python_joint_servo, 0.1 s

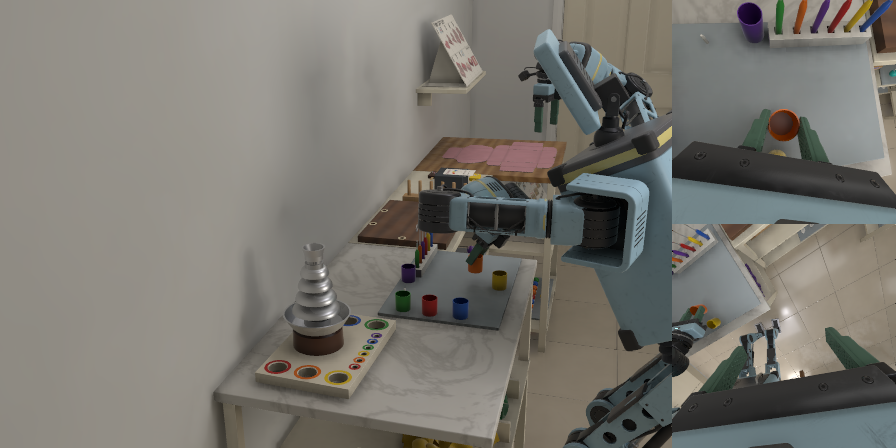R joints 161 58 -92 107 -56 114 -123, 386 -303 1196, 0 1 -100, 0 -100 -1, 110. L joints 118 20 -101 125 55 -89 106, 440 36 888, 49 -2 -87, -4 -100 0, 38. Torso joints 392. Base. Camera -383 1779 1676, 56 -76 -34, -81 -58 -4
right.servo_j([2.805, 1.006, -1.606, 1.869, -0.972, 1.996, -2.150])
right.gripper.move(0.110)
left.servo_j([2.065, 0.354, -1.762, 2.186, 0.963, -1.548, 1.845])
left.gripper.move(0.038)
torso.move(0.392)
base.move(0.000, 0.000, 0.000)

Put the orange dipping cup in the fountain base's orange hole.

right.servo_j([2.809, 1.005, -1.604, 1.867, -0.970, 1.999, -2.150])
left.servo_j([2.097, 0.522, -1.771, 2.285, 0.967, -1.526, 1.805])
left.gripper.move(0.034)
torso.move(0.391)
